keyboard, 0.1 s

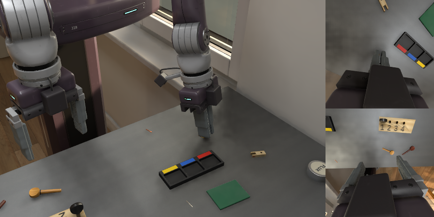R -192 385 456, 0 100 -1, -73 0 -69, 94. L 102 487 605, 20 97 -12, -56 1 -83, 7. Camera 513, 0 58 82, 100 0 0

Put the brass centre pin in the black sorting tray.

L> f3
